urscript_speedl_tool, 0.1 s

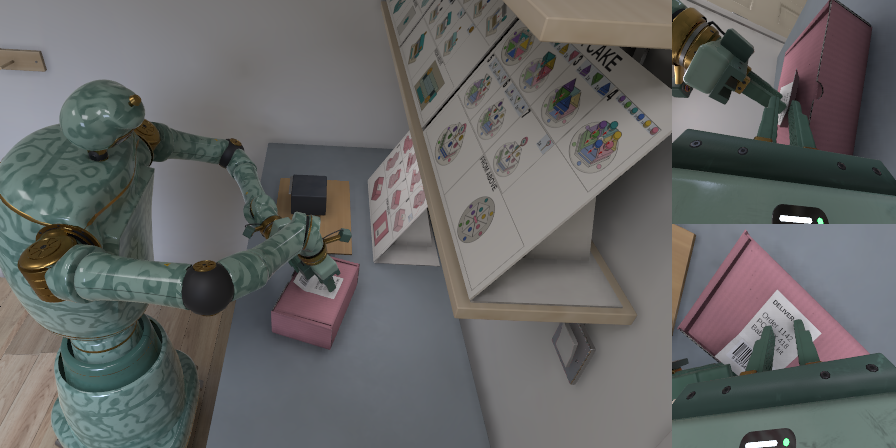R 30 902 892, 28 94 20, 60 -1 -80, 26. L -39 890 937, 57 19 -80, -24 97 6, 14. Base. Camera 993, 4 62 78, 100 -6 0

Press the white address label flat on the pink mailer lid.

speedl(in_tool([0.000, 0.000, 0.000, 0.00, 0.00, 0.00]), a=5) # right
rq_move(196) # right
speedl(in_tool([0.046, 0.010, -0.068, 0.00, 0.00, 0.00]), a=5) # left
rq_move(222) # left
set_base([0.000, 0.000, 0.00])
